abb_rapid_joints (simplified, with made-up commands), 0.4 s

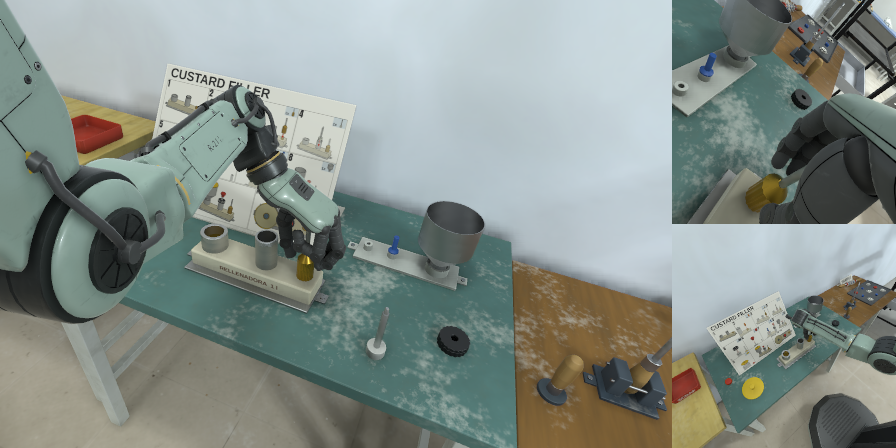R joints -13 9 81 -36 -96 96, 541 -19 100, -1 1 -100, 9 -100 -1, 38, tips 19 27 149, 31 84 150, 8 84 149, -14 49 79. Torso joints 826. Camera 56 -210 545, 78 23 -58, 36 -93 11
MoveAbsJ [-13.1,9.4,81.0,-36.2,-95.6,95.8], v10, fine, tool0;
g_MoveTo 37.5;
Set_thumb [19.0,27.3,148.8];
Set_index [30.7,83.8,149.5];
Set_middle [8.2,84.1,149.4];
Set_ring [-13.5,48.8,79.1];
Set_torso [826.5];

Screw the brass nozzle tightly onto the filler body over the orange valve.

MoveAbsJ [-9.3,-1.0,93.5,-31.8,-73.9,62.2], v150, fine, tool0;
g_MoveTo 37.0;
Set_thumb [19.2,27.5,148.8];
Set_index [30.6,83.2,149.5];
Set_middle [8.2,84.2,149.4];
Set_ring [-13.6,48.9,79.3];
